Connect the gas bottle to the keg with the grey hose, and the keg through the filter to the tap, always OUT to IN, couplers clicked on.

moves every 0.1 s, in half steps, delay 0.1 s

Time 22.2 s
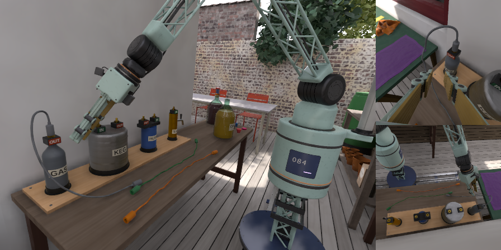C516 R417556399444581480488516598036e540400437

R560542527485458464500
R555544531491458462500
R549544533495458460500
R545546533501460460500
R539550535507460462500
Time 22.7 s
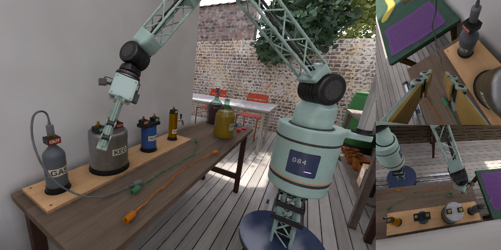C516 R432566407482590461462531587036e531405453

R537550535511462464500
R533550533517464464500
R531552529523464466500
R526552528527466468500
R524550528531468469500
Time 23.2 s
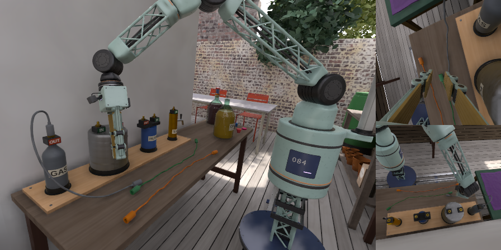C516 R441579415522594475444533576036e517426453

R520550526536472471500
R518550520540474473500
R516548520544474475500
R514548518546476477500
R512544512544480481500
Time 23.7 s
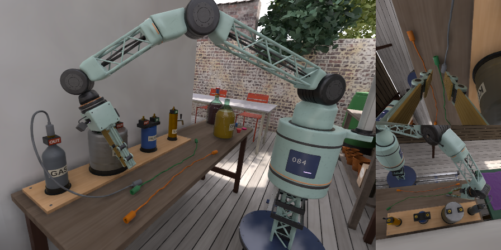C516 R446590422546588513434524571036e507454438

R510540510540484485500
R508536508528488490500
R506534506518494492500
R504520504
hold
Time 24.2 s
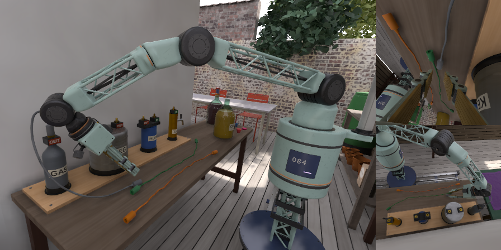C516 R448600424553576538429514569036e504480425

hold
hold
hold
hold
R504516504
R508532506
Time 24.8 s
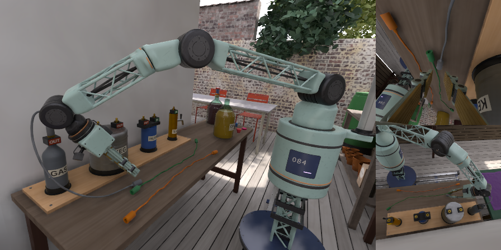C516 R449600424553576539429514569036e504481424

R512548508
R512552508502502498500
R508544506
R502532504500502500500
R500512500
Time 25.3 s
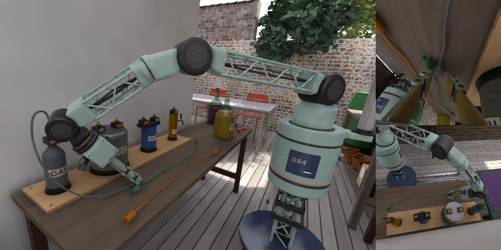C516 R451611426554575539430514570036e502488425

hold
hold
R500500500
hold
hold
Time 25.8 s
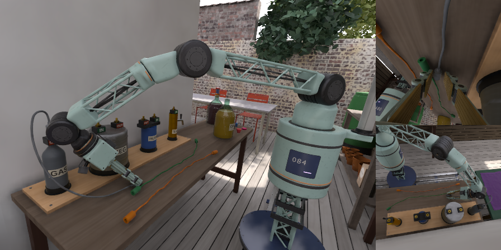C516 R451613426554575538430514570036e502489425

hold
R500500500500500500464
hold
hold
hold
hold
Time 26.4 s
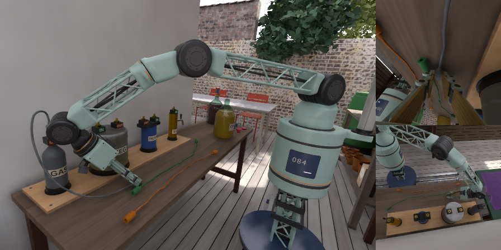C516 R451613426554575538430514570022e502489425

hold
hold
hold
R502476500498500502500
R502452498496502502500
R500434496484506508500
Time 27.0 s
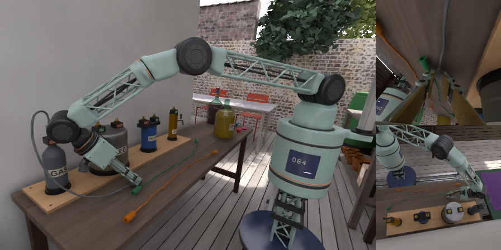C516 R451610426553576538430514570021e503487425

R498436498474512512500
R498432500468518515500
R494430500464524519500
R490426502462526521500
R486424502464528525500
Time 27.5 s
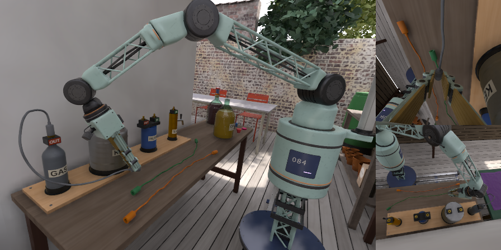C516 R451593425546588513437522575021e507456436

R484424502466530527500
R480422504468532529500
R476422508471536531500
R472424510473538532500
R470426513477538534500
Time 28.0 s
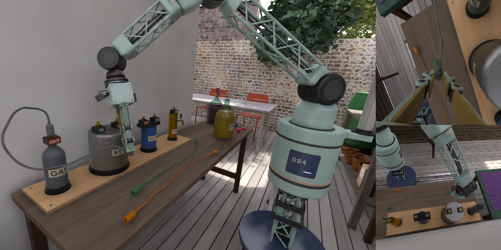C516 R446573426520595478453529583021e519422456

R466428515483538534500
R464432517489540534500
R460436519493540534500
R458440519497540534500
R456446521501542534500
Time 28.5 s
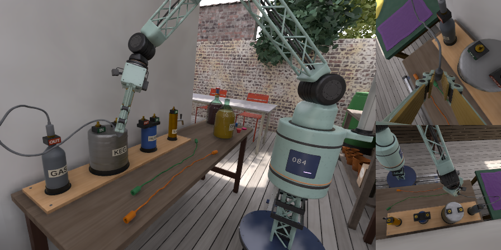C516 R437555430480592465475529592021e537397466

R456450521507544534500
R454458523511542532500
R454466523515542530500
R452476523518544528500
R454482523520546526500
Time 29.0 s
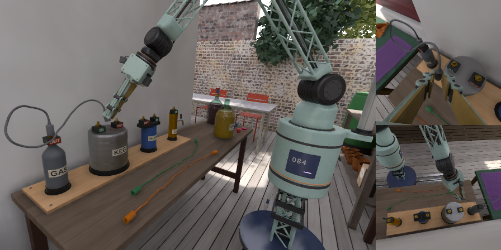C516 R425544436446583485505521598021e548387461

R456492523524546524500
R456504523526548520500
R462512517526546516500
R468520515524542512500
R476522510520532508500
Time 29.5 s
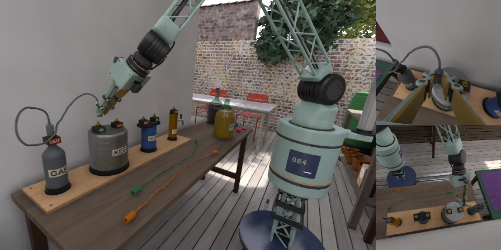C516 R414544443435572525541506591021e545393445

R480522506514520506500
R486518502
hold
R498500500500500502500
hold
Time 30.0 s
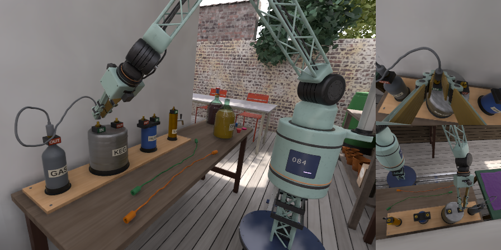C516 R411548444437567539552500585021e538402436

hold
hold
R502508498502500506500
R502514494506500510500
R500518494
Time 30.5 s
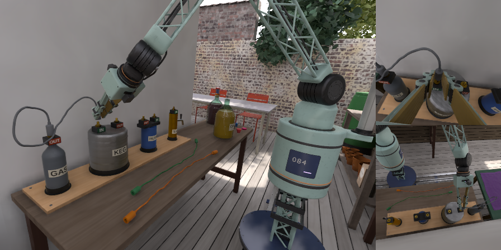C516 R411549444436566539552500585021e538403436

R500518498
R500516500
R502516498
R500518498
R500522498
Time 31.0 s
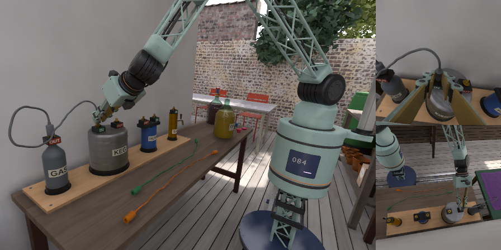C516 R411553444434563541552500585021e536406433

R500526498
R500528498
R500528498
hold
R500518498496498492500
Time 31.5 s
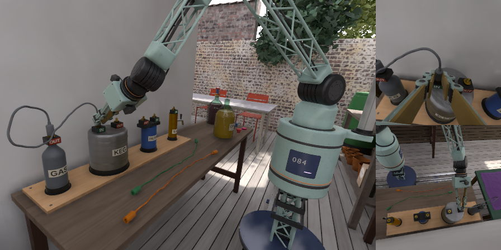C516 R411555444432561542553500585021e534409432

hold
hold
R498508498
R500500498
R500496496
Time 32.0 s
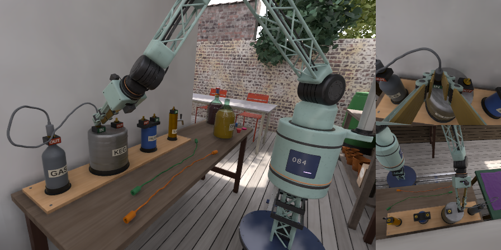C516 R411555444433562541552500585021e534408433

R500496496
R500496496
hold
hold
R500498496500500500524
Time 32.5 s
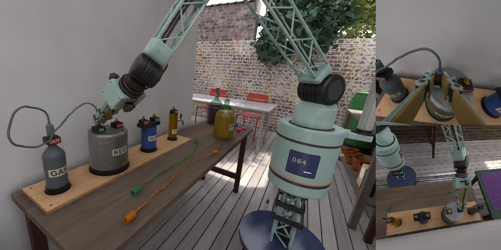C516 R411555444434563541552499585021e535408433

hold
hold
hold
hold
hold
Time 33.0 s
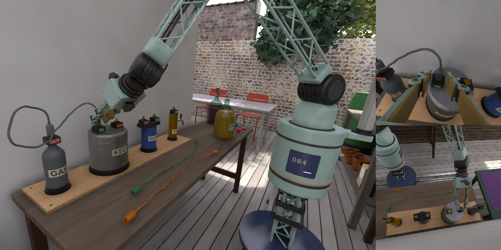C516 R411554443434563541552499585045e535408433

hold
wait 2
R522496492500498498500
R546490485500494496500
R566486491504478492500
R574492505506462488500
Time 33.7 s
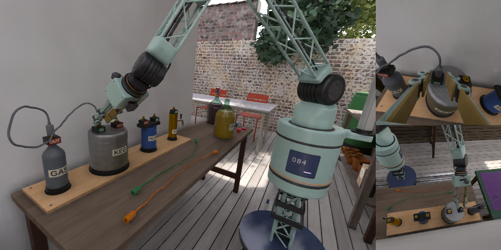C516 R416553442434564539550499586046e538405433

R582498523504454482500
R585502533502454478500
R587508550500460476500
R589512560500464474500
R591514572502466474500
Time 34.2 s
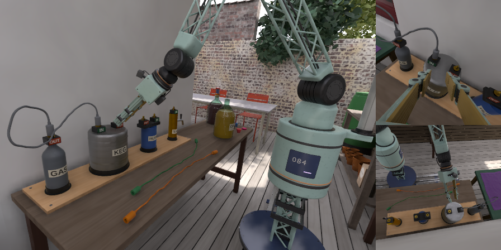C516 R437553448432572517515491598046e549389447

R591516582504468472500
R592520590505470470500
R590522594505472470500
R586526595508476472500
R578524593510480474500
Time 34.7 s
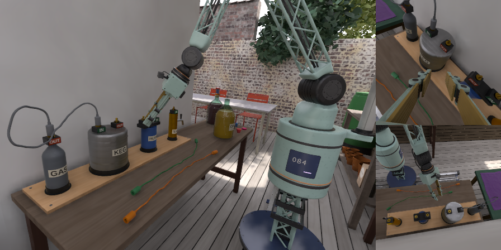C516 R461557468447585502483487598046e557379469

R574524591512480474500
R574528599514480472500
R572528601516480472500
R560522591514484476500
R547518579514486480500
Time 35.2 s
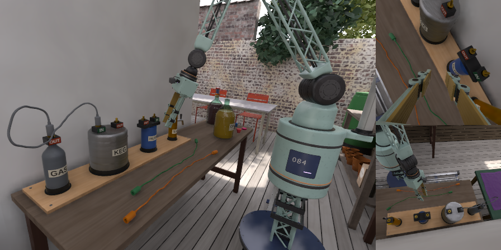C516 R481564491466594503461483591046e559377484

R543516571514486480500
R549522579518484478500
R560528595522480474500
R566534605527474470500
R566536607529472469500
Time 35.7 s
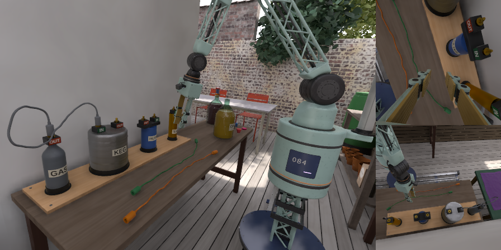C516 R495570512482598511444481581046e557380494

R562538603531470469500
R558540599533468469500
R552540591535466469500
R547540585536466471500
R543540579534464471500
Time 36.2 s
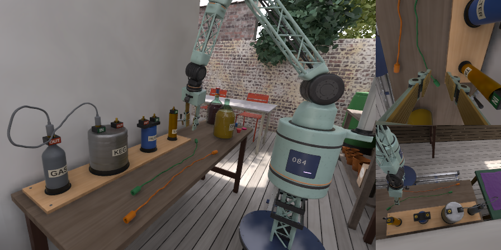C516 R511580538501595532419482555046e548389501

R537540571532462473500
R533542563530460475500
R529544556528458480500
R521542546526458482500
R515540534520462486500
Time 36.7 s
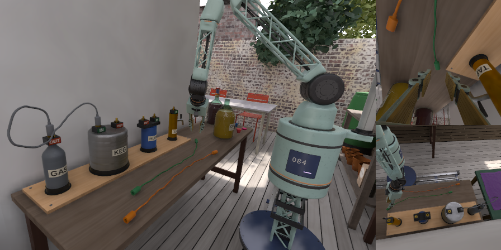C516 R521591555505584555402493520046e534404505

R506536522514474490500
R504532516508486494500
R502522508504494496500
R502510504
hold
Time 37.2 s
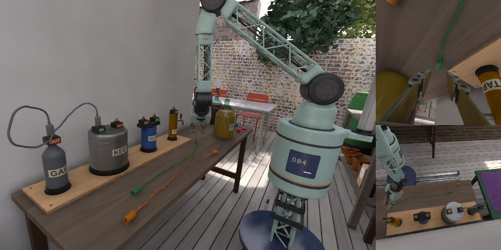C516 R523600561499578563400500498046e525416508

hold
hold
hold
R500516504
R498532510500498500500
R496548512
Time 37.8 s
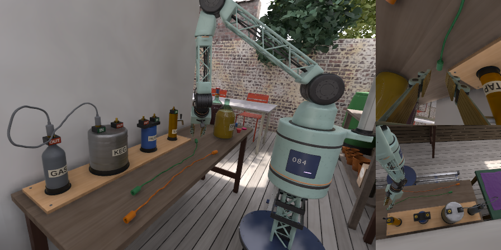C516 R523602562499577563400500498046e524418508

R498552510502498502500
R498546506
R500532502500498500500
R500514500
hold
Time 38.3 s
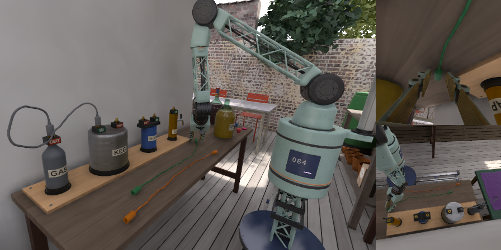C516 R523613564498577564400501497046e518430511

hold
hold
R500500500500500500460
R500500500500500500460
R500500500500500500460
